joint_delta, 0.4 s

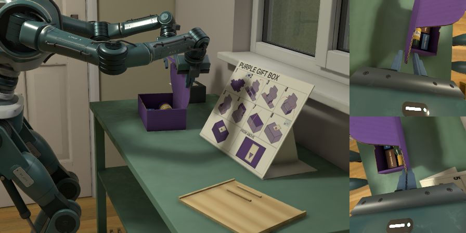R joints 74 33 -65 62 101 -83 -65, 593 -159 182, 0 56 -83, 100 0 1, 2. L joints 69 30 -51 62 92 -90 -64, 590 164 187, 0 -57 -82, -100 -1 1, 28. Torso joints 367. Base. Camera 205 -1876 581, 19 94 -28, 98 -19 2

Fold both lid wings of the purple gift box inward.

R500500500500501500500498 L492498499506496510501472 B500500500
